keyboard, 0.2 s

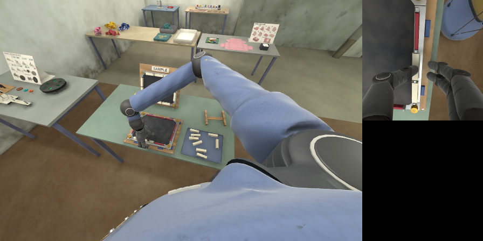R -255 808 416, 0 100 4, -25 4 -97, 20, tips 0 -22 175, 15 21 178, -15 21 178. Base. Camera 872, 0 80 61, 100 0 0

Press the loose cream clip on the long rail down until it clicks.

> d1 r13 w1 z3
